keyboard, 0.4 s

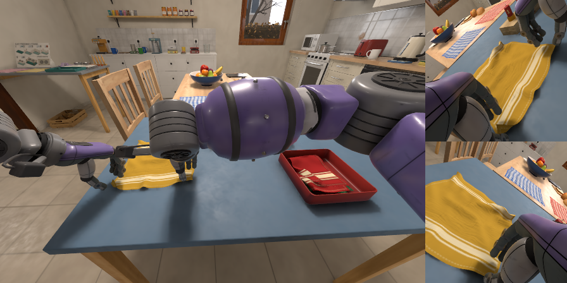R -79 302 287, 0 100 1, -8 -1 100, 26, tips 15 28 124, 21 68 125, 4 69 125, -13 69 122. L -270 303 262, 0 100 0, -40 0 -92, 30, tips 15 -24 124, 21 -69 125, 4 -69 125, -12 -70 122. Base. Camera 338, 0 57 82, 100 0 0

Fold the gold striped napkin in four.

R> d1 f15 s1 e1 z2 thumb 0 -8 2 index 0 4 0 middle 0 1 1 L> f12 e1
